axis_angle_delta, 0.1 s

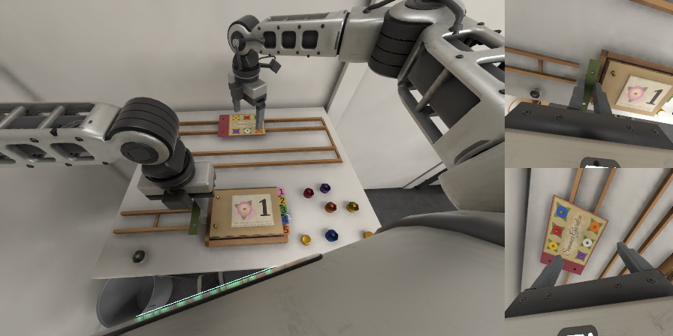R 536 -136 862, -1 0 -100, -92 -39 1, 100. L 286 54 858, 0 1 -100, -24 -97 -1, 17. Base. Head -17 55. Camera 109 -21 1204, 55 -17 -82, -29 -96 0

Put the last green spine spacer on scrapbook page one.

right position: 3.3 0.8 0.0; rotation: -0.02 -0.08 -1.00 6.0
left position: 0.0 0.0 0.0; gripper: 0.9
base: 0.0 0.0 0.0
